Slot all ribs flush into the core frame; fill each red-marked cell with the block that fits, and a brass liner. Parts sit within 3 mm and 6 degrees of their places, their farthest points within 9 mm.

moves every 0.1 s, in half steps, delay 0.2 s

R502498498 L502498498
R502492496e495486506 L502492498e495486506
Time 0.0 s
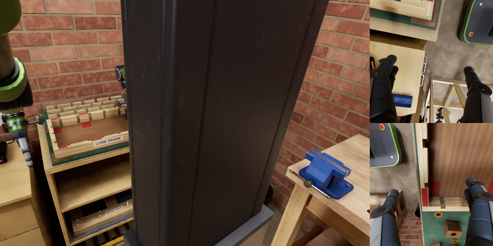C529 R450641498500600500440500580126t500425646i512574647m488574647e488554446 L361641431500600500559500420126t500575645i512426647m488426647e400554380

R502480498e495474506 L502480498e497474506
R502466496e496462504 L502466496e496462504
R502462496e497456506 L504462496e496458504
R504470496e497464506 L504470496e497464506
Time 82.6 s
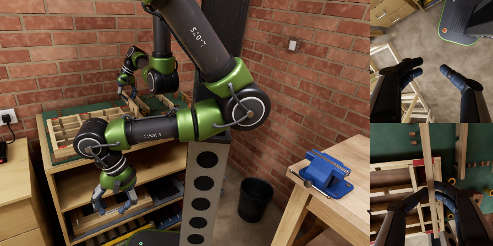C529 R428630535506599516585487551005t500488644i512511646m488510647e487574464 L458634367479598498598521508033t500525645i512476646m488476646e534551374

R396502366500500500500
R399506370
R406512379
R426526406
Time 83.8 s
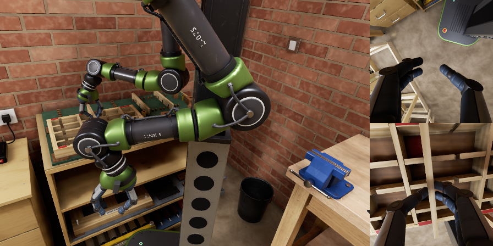C529 R401636501506599516585487551005t500488644i512511646m488510647e494574473 L458634367479598498598521508033t500525645i512476646m488476646e534551374

hold
R500500502t500529483i500474485m500472485
hold
hold
R500500500
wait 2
R500502502
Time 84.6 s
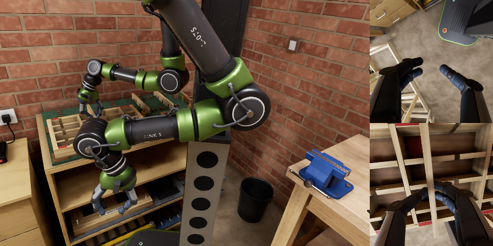C529 R401636501506599516585487551005t500488644i512510646m488510647e494574473 L458634367479598498598521508033t500525645i512476646m488476646e534551374

R502504502498500500500
R502506502
R502508500
R500512500
R500514500
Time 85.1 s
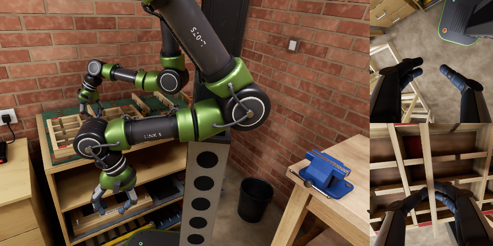C529 R401637501506599515585487551005t500488644i512510646m488510647e494574472 L458634367479598498598521508033t500525645i512476646m488476646e534551374

R500518500
R500520500
R500526500
R500528500
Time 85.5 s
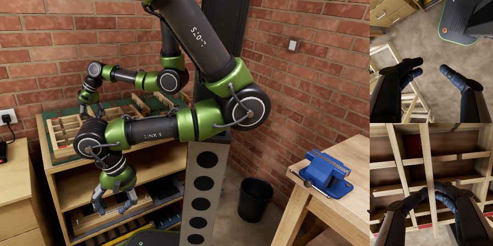C529 R401639501506599515585487551005t500488644i512510646m488510647e493574472 L458634367479598498598521508033t500525645i512476646m488476646e534551374

R500524500
R500520500
hold
hold
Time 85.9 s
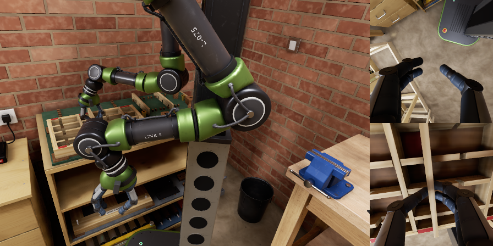C529 R401642501506599515585487551005t500488644i512510646m488510647e493574473 L458634367479598498598521508033t500525645i512476646m488476646e534551374

hold
Rt500522489i500480490m500479490
R500502502t500508497i500493497m500492497
R500488502t500499500i500501500m500501500
R500472500498500500500t500498500i500502500m500502500
R496464498494500502500t500497500i500503500m500503500
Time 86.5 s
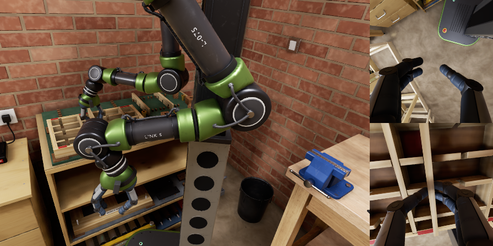C529 R401642501506599515585487551008t500487644i512512646m488511647e493574473 L458634367479598498598521508033t500525645i512476646m488476646e534551374

R494466497489500507500t500497500i500503500m500503500
R487478491479500514500t500495500i500505500m500507499
R481488490471498518500m500505499
R481498490473498516500t500498501i500504500
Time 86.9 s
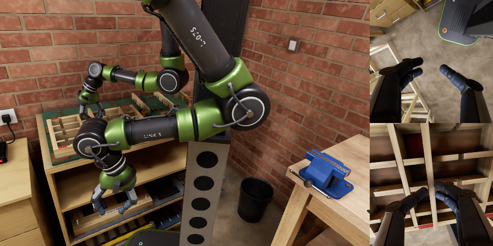C529 R400638501504599511585491551014t500484645i512515646m488515647e493574472 L458634367479598498598521508033t500525645i512476646m488476646e534551374

R485506493481498512500t500499501m500501500
R492518497489500507500
R496528498
R500538498
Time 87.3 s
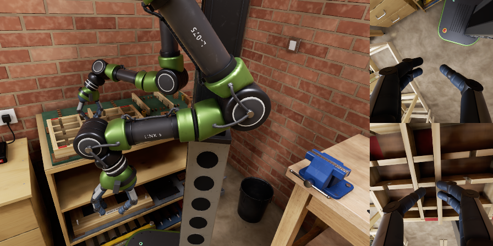C529 R397638499495600498585506552021t500480645i512519646m488519646e492574471 L458634367479598498598521508033t500525645i512476646m488476646e534551374

R500550498i500501502
R500554498m500501501
R502552498
R502540498m500502502
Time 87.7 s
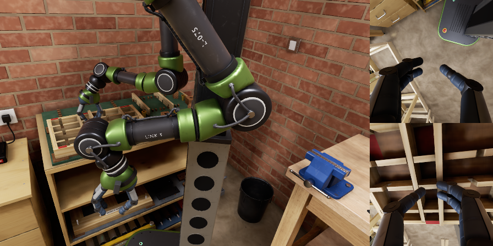C529 R397642499494600497585507552021t500480645i512518646m488518645e491575472 L458634367479598498597521508033t500525645i512476646m488476646e534551374

R502528498i500502502
R500514498i500503503
R498502498i500504503m500504503
R498498496i500505504m500505504
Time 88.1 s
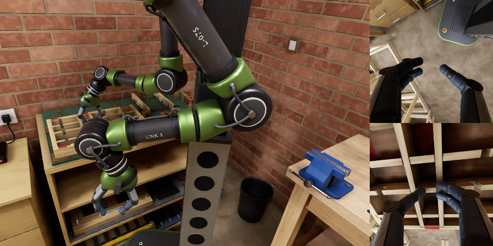C529 R398644499494600497585507552019t500480645i512516645m488516645e490575472 L459634366479598498597521508033t500525645i512476646m488476646e534551374

Ri500505503m500505503
Rm500505502
hold
Ri500503501
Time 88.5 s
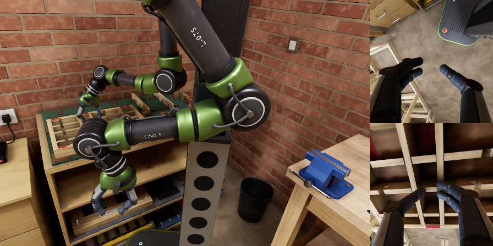C529 R397643499494600497585507552022t500480645i512519647m488519647e491575471 L458634367479598498598521508033t500525645i512476646m488476646e534551374

hold
R506494505t500492500i500511500m500511500
R513478513t500491500i500514500m500514500
R529466538i500513500m500513500
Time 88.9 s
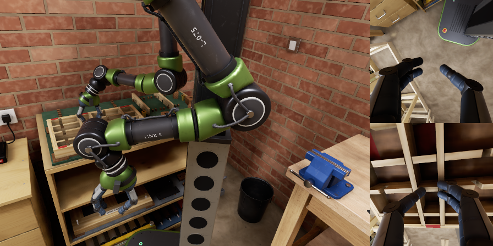C529 R397643499494600497585507552025t500479646i512521648m488521648e491575471 L458634367479598498598521508033t500525645i512476646m488476646e534551374

R550462568i500502499m500502499
R570472596502500498500i500497499m500497499
R586482613m500495499
R593492623
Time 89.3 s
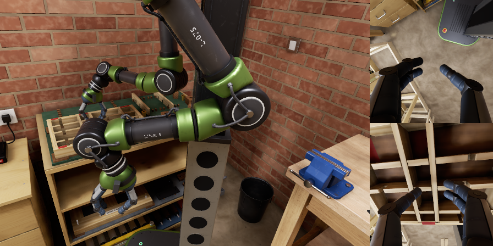C529 R404638508494600497585507552042t500471645i512530647m488531647e491574468 L458634367479598498598521508033t500525645i512476646m488476646e534551374

R595498627502500496500i500498500
R595500629i500499500
R597500628504500496500
R597500630504500496500
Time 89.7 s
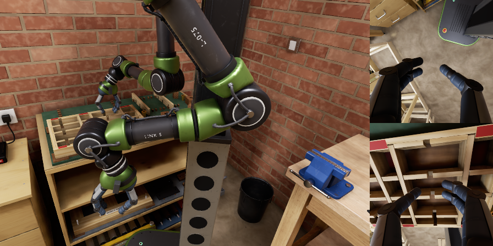C529 R418637528495600497585506552039t500471645i512528647m488528647e485575468 L458634367479598498598521508033t500525645i512476646m488476646e534551374

R597500630
R597500630502500496500
R597500630502500496500
R597500630501500494500
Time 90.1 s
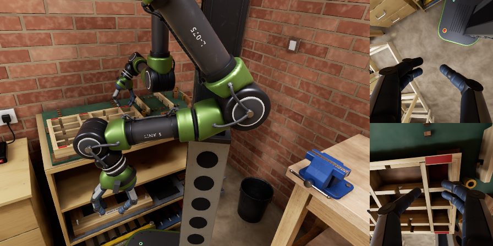C529 R434637549496600498585505552039t500471645i512528647m488528647e478576477 L458634367479598498598521508033t500525645i512476646m488476646e534551374

R597498628
R597498628504500496500
R597498626504500496500
R597498626
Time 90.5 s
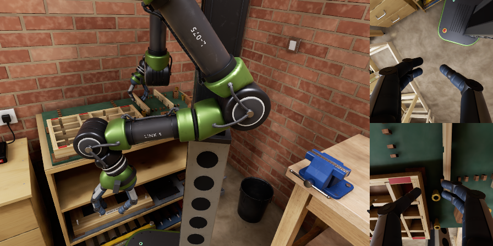C529 R447637567497600498585503552039t500471645i512528647m488528647e476574494 L458634367479598498598521508033t500525645i512476646m488476646e534551374

R597498626502500496500
R595502625
R590508617
R574520596502500498500
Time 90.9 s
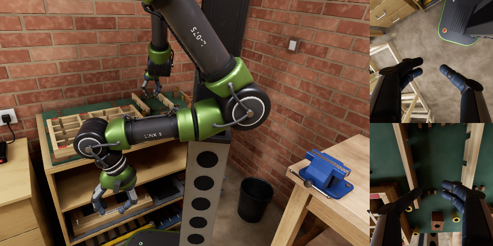C529 R463638588499600499585501552039t500471645i512528647m488528647e479568515 L458634367479598498598521508033t500525645i512476646m488476646e534551374

R550532564
R527534532
R511524511
hold
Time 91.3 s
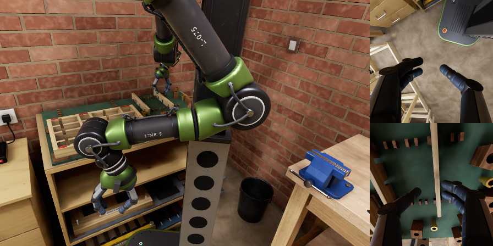C529 R474641603499600499585501552039t500471645i512528647m488528647e483559531 L458634367479598498598521508033t500525645i512476646m488476646e534551374

hold
hold
hold
R500510500t500504500i500495500m500496500
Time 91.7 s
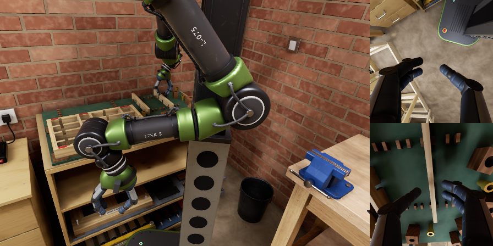C529 R475644604500600500585500552039t500471645i512528647m488528647e483559532 L458634367479598498598521508033t500525645i512476646m488476646e534551374

R500520500t500505500m500495500
R500528500t500505500i500495500m500495500
R500530498t500505500i500495500m500495500
R500526496t500505500i500495500m500495500
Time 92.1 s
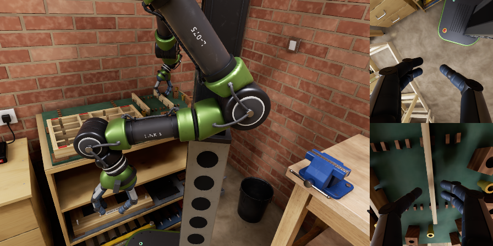C529 R475646604500600500585500552031t500476645i512523647m488523647e483557534 L458634367479598498598521508033t500525645i512476646m488476646e534551374

R500520496t500505500i500495500m500495500
R500512498t500505500i500494500m500495500
Rt500505500i500495500m500495500
Rt500505500i500494500m500495500
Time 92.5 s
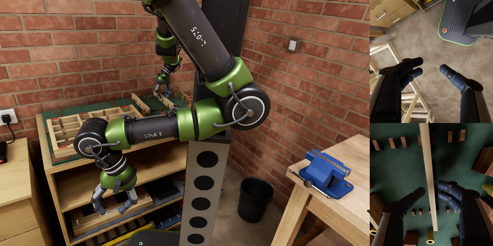C529 R475650604500600500585500552021t500481645i512519647m488519647e483555536 L458634367479598498598521508033t500525645i512476646m488476646e534551374

R500498498t500505500i500494500m500495500
Rt500505500i500494500m500495500
Rt500501500i500499500m500495500
Rt500506498i500494498m500496499
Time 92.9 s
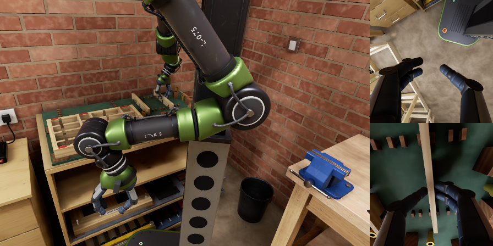C529 R475651604500600500585500552009t500486646i512512648m488513647e483555537 L458634367479598498598521508033t500525645i512476646m488476646e534551374

Rt500519491i500485493m500487494
Rt500530482i500476487m500478488
R500496498t500532479i500473485m500475486
R500482498t500531480
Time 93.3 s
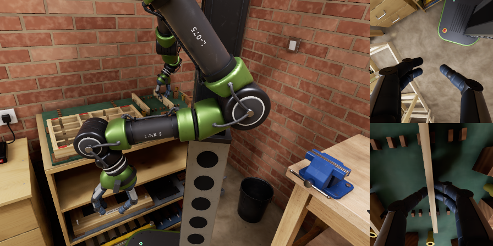C529 R475651604500600500585500552006t500489645i512511647m488511646e483555537 L458634367479598498598521508033t500525645i512476646m488476646e534551374

R498464496t500530481m500475486
R493434489502500500500
R486410477
R467404447506500498500
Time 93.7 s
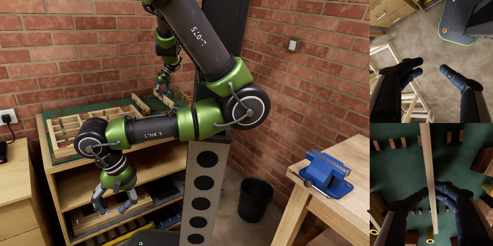C529 R475646604500600500585500552005t500489644i512511647m488511646e483558533 L458634367479598498598521508033t500525645i512476646m488476646e534551374

R449410414510500497500
R430436383510500497500
R419460366508500497500
R412482357502500498500
